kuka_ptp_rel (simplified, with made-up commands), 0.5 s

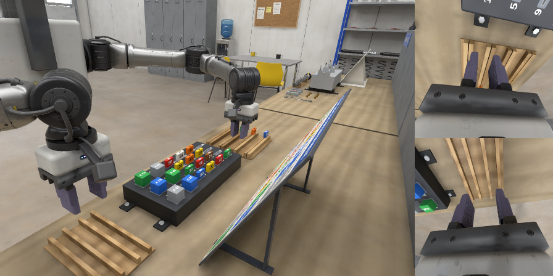R joints 85 38 -81 94 87 -97 55, 564 -197 134, 0 0 -100, 0 -100 0, 40. L joints 87 46 -90 81 89 -87 -54, 605 320 88, 0 0 -100, -100 0 0, 22. Torso joints 283. Base. Camera 928 -386 409, -49 77 -41, 84 55 3

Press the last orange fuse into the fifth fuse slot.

R: PTP_REL {A1 -0.62, A2 0.01, A3 -0.26, A4 0.03, A5 -0.51, A6 0.63, A7 -0.02}
L: PTP_REL {A1 -2.01, A2 8.48, A3 1.96, A4 -4.95, A5 -0.58, A6 0.26, A7 -13.47}
SET_torso({t1 7.2})
